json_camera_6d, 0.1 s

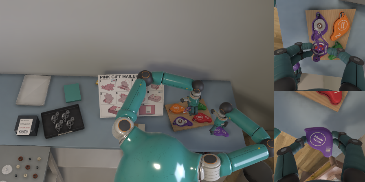R 495 240 1817, 0 61 79, 80 -48 37, 66, tips 0 -42 146, 12 40 147, -12 44 146. L 334 117 1834, -3 61 79, -15 -79 60, 35, tips 0 28 130, 12 -24 131, -12 -24 130. Base. Camera 1652, 3 -62 -79
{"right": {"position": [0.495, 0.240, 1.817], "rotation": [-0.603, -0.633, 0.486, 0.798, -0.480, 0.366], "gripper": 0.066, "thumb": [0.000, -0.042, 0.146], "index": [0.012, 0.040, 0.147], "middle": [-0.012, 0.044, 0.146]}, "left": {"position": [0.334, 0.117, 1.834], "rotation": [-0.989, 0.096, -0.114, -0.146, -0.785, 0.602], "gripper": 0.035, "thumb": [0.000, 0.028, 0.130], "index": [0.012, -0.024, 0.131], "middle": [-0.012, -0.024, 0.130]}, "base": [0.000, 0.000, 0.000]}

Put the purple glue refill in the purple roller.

{"right": {"position": [0.495, 0.240, 1.817], "rotation": [-0.603, -0.633, 0.486, 0.798, -0.479, 0.366], "gripper": 0.051, "thumb": [0.000, -0.029, 0.144], "index": [0.012, 0.030, 0.146], "middle": [-0.012, 0.036, 0.146]}, "left": {"position": [0.332, 0.149, 1.877], "rotation": [-0.989, 0.098, -0.111, -0.145, -0.785, 0.602], "gripper": 0.020, "thumb": [0.000, 0.022, 0.127], "index": [0.012, -0.019, 0.128], "middle": [-0.012, -0.018, 0.128]}, "base": [0.000, 0.000, 0.000]}
